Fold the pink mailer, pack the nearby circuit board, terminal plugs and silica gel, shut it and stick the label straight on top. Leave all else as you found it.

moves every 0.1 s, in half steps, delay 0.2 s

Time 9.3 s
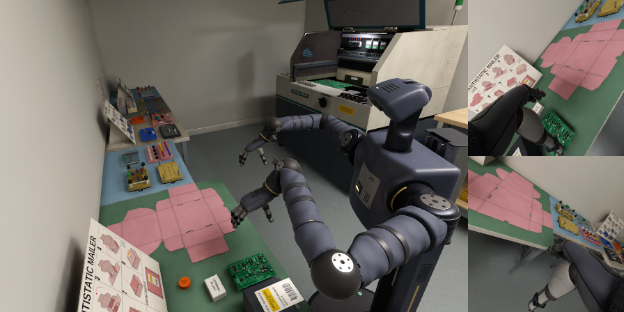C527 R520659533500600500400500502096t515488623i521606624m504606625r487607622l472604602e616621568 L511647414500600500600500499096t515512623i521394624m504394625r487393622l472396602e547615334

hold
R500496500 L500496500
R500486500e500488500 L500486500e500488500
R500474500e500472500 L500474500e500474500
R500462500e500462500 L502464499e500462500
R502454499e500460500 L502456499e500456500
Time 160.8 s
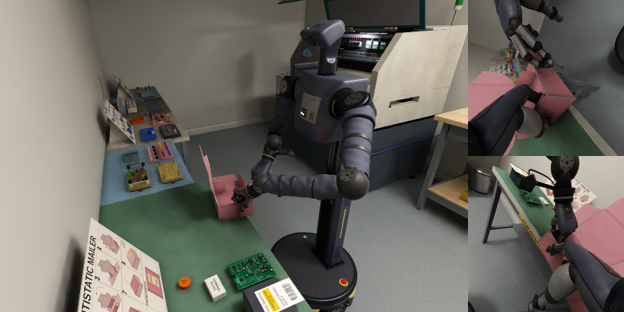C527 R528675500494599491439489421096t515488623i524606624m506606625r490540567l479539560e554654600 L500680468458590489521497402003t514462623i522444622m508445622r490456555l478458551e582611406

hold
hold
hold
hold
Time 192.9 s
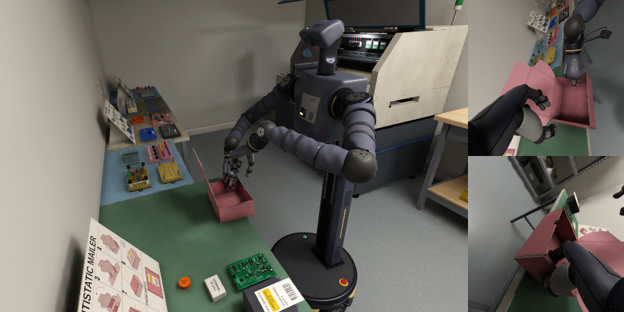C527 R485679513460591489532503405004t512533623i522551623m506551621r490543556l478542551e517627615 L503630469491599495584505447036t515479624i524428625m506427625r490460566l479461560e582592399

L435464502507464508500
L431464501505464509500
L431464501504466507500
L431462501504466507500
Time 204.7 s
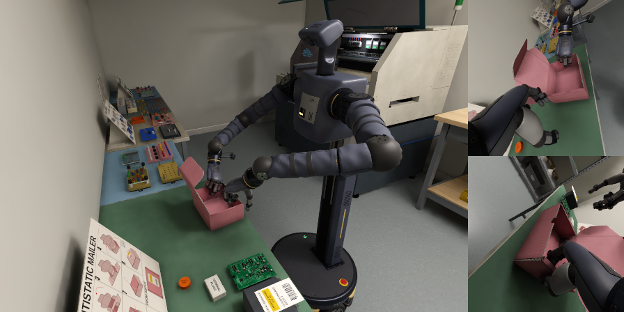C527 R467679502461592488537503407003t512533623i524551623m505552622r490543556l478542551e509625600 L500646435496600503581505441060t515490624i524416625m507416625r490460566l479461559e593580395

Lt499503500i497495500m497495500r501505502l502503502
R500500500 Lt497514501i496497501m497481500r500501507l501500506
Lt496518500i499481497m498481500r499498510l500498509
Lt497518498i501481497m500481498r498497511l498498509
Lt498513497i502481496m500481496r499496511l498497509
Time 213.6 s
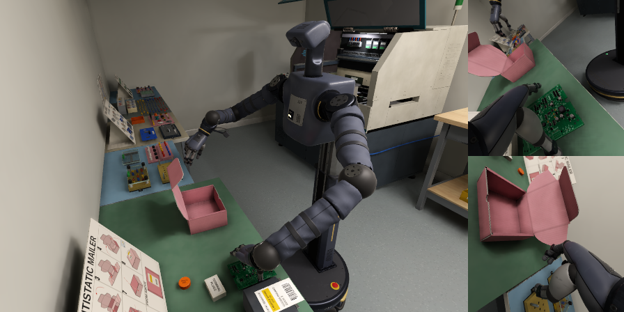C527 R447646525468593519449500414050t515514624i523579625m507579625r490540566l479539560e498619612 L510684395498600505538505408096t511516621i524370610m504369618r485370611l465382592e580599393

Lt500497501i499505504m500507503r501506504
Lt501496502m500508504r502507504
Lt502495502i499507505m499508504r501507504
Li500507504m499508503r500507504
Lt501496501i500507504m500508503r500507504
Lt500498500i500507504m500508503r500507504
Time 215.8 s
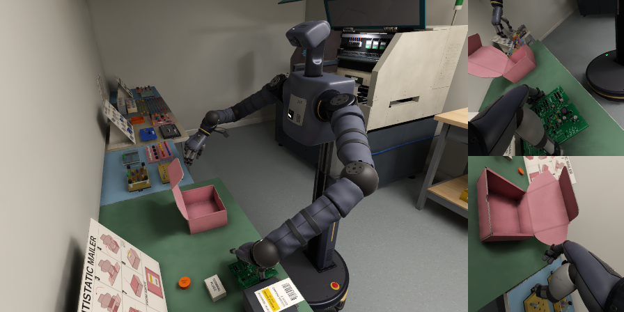C527 R446646525468593519449500414050t515514624i523579625m507579625r490540566l479539560e498618612 L509680396498600505538505408096t515515621i521400625m504404629r487403624l465382592e582596392

L477432558
L466440572e492476496
L457454581e473482500
L445472585502502499500e456494508
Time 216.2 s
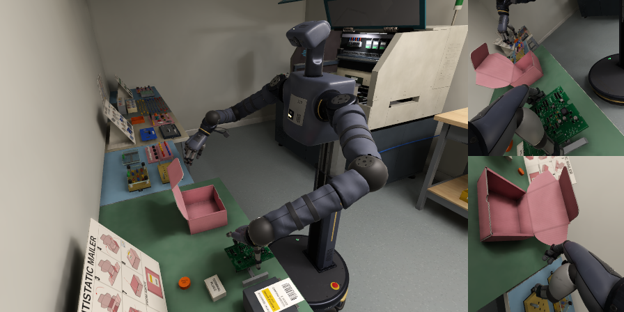C527 R447646525468593519449500414050t515514624i523579625m507579625r490540566l479539560e498618612 L506666406498600504538505408096t515515621i521400625m504404629r487402624l465382592e584590390

L437486585e444504514
L433494587500504500500e433506520
L434496588e432506524
L434496588501502502500e429508529
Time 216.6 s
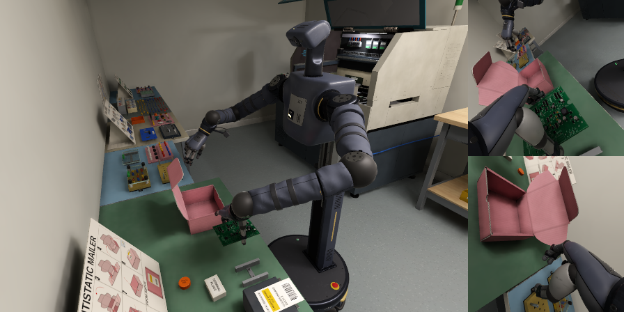C527 R447646525468593519449500414050t515514624i523579625m507579625r490540566l479539560e498619612 L493661424498600505537505407096t515515621i521400625m504404629r487402624l465382592e572590393

L433494587501502502500e427506534
L433496587500504500500e425506541
L434496588e425506547
L438498589501502502500e430506550
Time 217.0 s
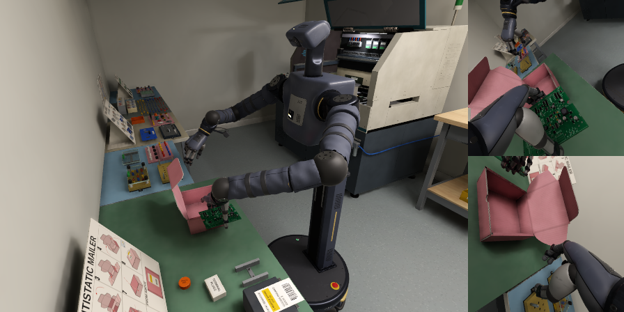C527 R447646525468593519449500414050t515514624i523579625m507579625r490540566l479539560e498619612 L478660443498600505535505406096t515515621i521400625m504404629r487402624l465382592e555591401

L443502590501502502500e435504552
L453510591
L465514587
L477512566
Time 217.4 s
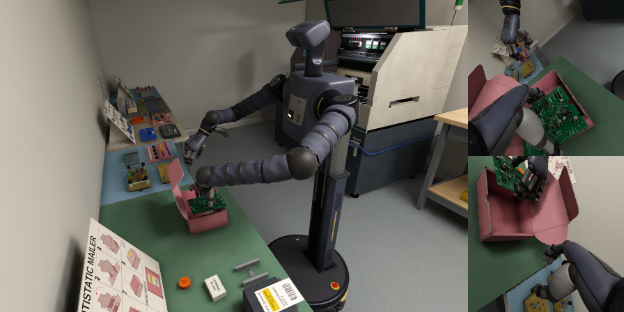C527 R447646525468593519449500414050t515514624i523579625m507579625r490540566l479539560e497619612 L465661463499600505533505406096t515515621i521400625m504404629r487402624l465382592e540593412

L486508542
L493504519
L499500504
hold
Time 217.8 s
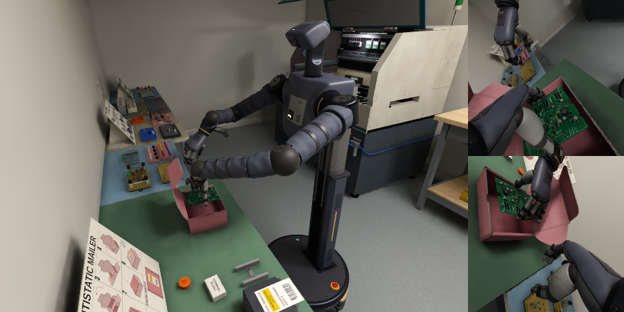C527 R446646526468593519449500414050t515514624i523579625m507579625r490540566l479539560e497619612 L460663476499600505533505406096t515515621i521400625m504404629r487402624l465382592e535595419

hold
L500510500
L500524500
L500538500
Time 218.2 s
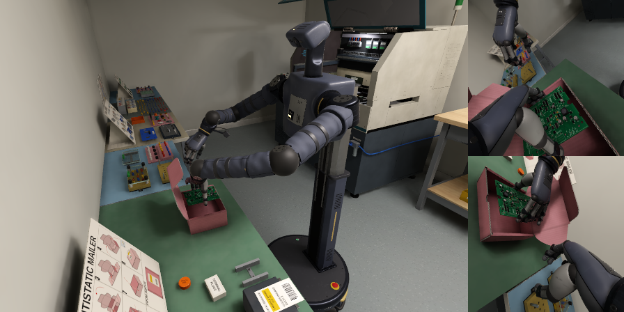C527 R447646525468593519449500414050t515514624i523579625m507579625r490540566l479539560e497619612 L460663476498600505533506406096t515515621i521400625m504404629r487402624l465382592e535595419

L500546500e496520514
L502552499
L500550500
L500542500
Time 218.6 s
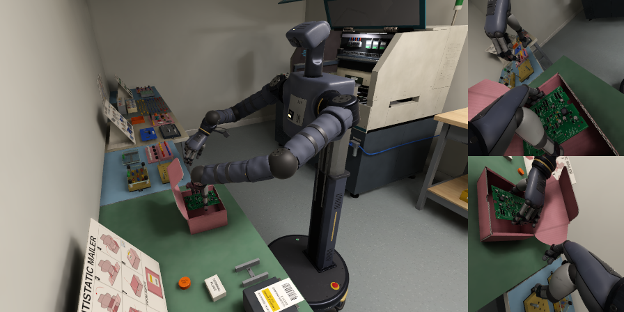C527 R446646525468593519449500414050t515514624i523579625m507579625r490540566l479539560e497619612 L460672476498600505533506406096t515515621i521400625m504404629r487402624l465382592e534600422

L500532500
L502526499
L502522499498500501500
L500516500
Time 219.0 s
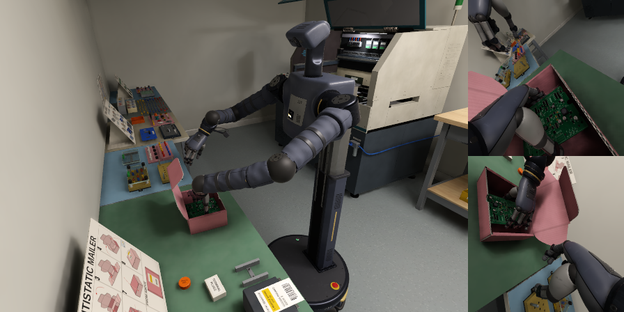C527 R446646525468593519449500414050t515514624i523579625m507579625r490540566l479539560e497619612 L460681476498600505533506406096t515515621i521400625m504404629r487402624l465382592e534606425

L500510500
L500504500
hold
hold
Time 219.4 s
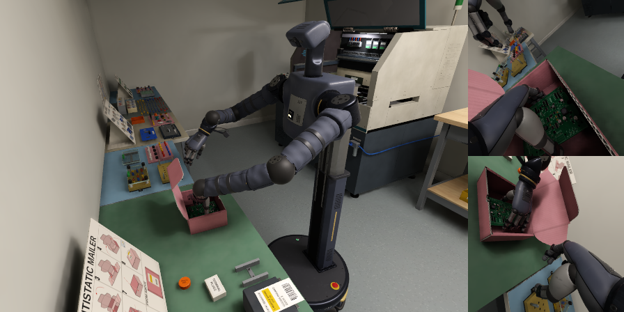C527 R446646526468593519449500414050t515514624i523579625m507579625r490540566l479539560e497619612 L460684476498600505533505406096t515515621i521400625m504404629r487402624l465382592e534607426

hold
Lt497505498i501492497m500492499r499492498
Lt496502499
L500500500t497499501i502492498m501492499r499492498
Lt499501499i501493497m500492498r500492498
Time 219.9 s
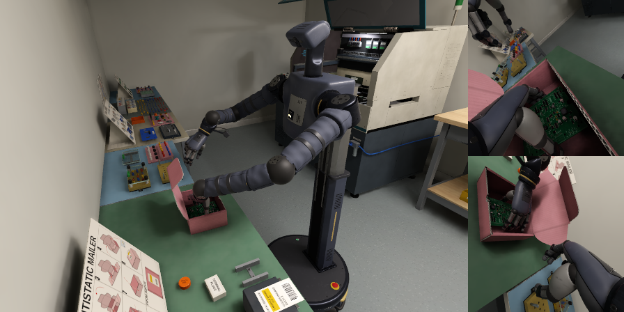C527 R447646525468593519449500414050t515514624i523579625m507579625r490540566l479539560e497619612 L460684476498600505533505406096t512517620i522394623m504399629r486397623l465382592e534607426

Lt501502499i500493497m500492498r500492497
Lt501502500i500493497m500492498r501492497
Lt502497502i499498499m500492498r500493497
Lt501496502i500498500m500493498r500495498
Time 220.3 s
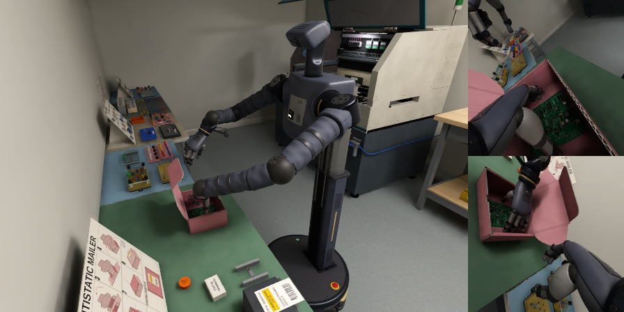C527 R447646525468593519449500414050t515514624i523579625m507579625r490540566l479539560e497619612 L460684476498600505533505406096t512518620i523385620m504389627r486387620l465382592e534607426

Lt500499501m500495498
Lm500496498
Lt500501500m500497498
hold
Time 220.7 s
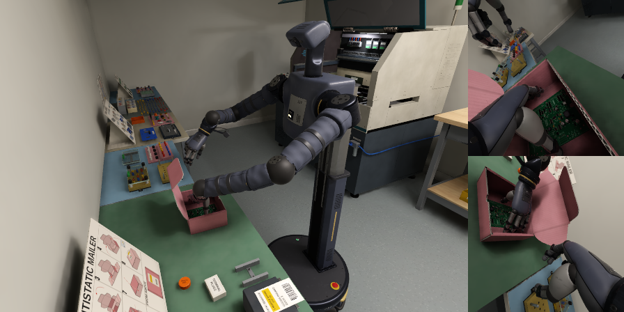C527 R447646525468593519449500414050t515514624i523579625m507579625r490540566l479539560e497619612 L460684476498600505533505406096t512516621i523384620m504382624r486382618l465382592e534607426

L500498500t503492503i501514506m502517502r501525505l503518511
L500490500t502485503i501522505m502526502r502567487l509558509
L502476499i501519504r504573452l513575480
L502454499t501493500i500506500r504546444l510555455e498470482
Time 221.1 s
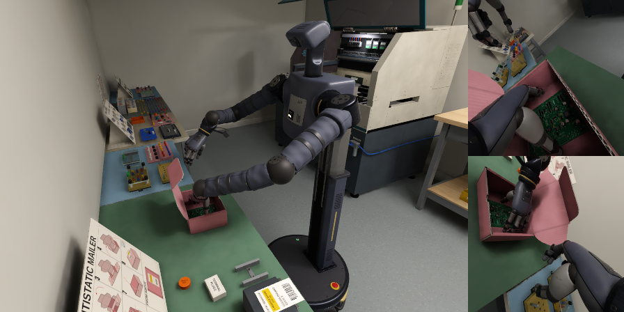C527 R447646525468593519449500414050t515514624i523579625m507579625r490540566l479539560e497619612 L460684476498600505533505406096t514509624i523397625m506396625r486414622l469406604e534607426

L501432497t500498500i500499500m500501500e498456475
L502418493500498500500t500492501i500505501m500505500e506446467
L506414486502496499500t500499500i500502500m500501500r500500498e511448463
L514430470502488499500t500492500i500504500m500505500r500500499
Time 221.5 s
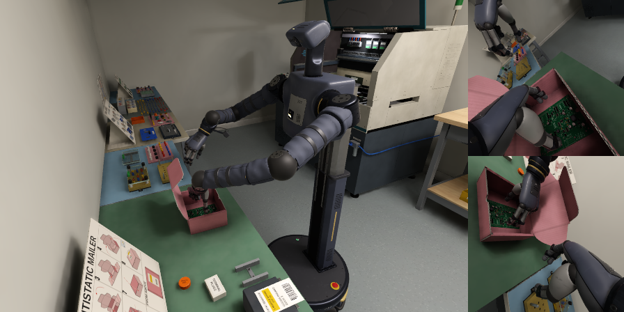C527 R447646526468593519449500414050t515514624i523579625m507579625r490540566l479539560e498618612 L460670475498600504533505406080t515500625i524405626m506406625r490460566l479461560e535598420

L521450453500478500500t500503499i500498499m500498500r500499500
L528472438499470498500i500499500
L532484429500464500500r500500501
L534492424500462500500t500502500e564468446
